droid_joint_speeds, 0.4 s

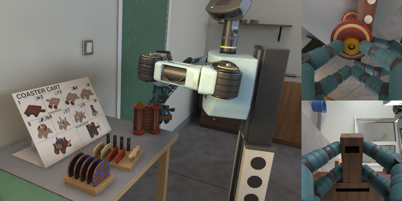R joints 71 62 -122 86 -3 86 41, 305 -190 76, -40 91 0, 0 0 100, 19, tips 18 -17 130, 19 18 130, -19 18 130, -19 -17 130. L joints 93 -12 -89 84 -87 91 34, 333 -154 169, 0 0 -100, 47 -88 0, 16, tips 18 16 131, 19 -16 131, -19 -6 127, -19 5 127. Torso joints 684. Base. Camera 157 1051 533, 17 -94 -28, -98 -20 5

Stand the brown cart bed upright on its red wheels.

[0.00, 0.00, 0.00, 0.00, 0.00, 0.00, 0.00, 0.96, 0.000, 0.000, 0.000, 0.000, 0.000, 0.000, 0.000, 0.000, 0.000, 0.000, 0.000, 0.000, -0.01, 0.14, 0.01, 0.17, -0.02, 0.01, -2.13, 0.99, 0.000, 0.000, 0.000, 0.000, 0.000, 0.000, 0.000, 0.000, 0.000, 0.000, 0.000, 0.000, 0.000, 0.000, 0.000, 0.000]
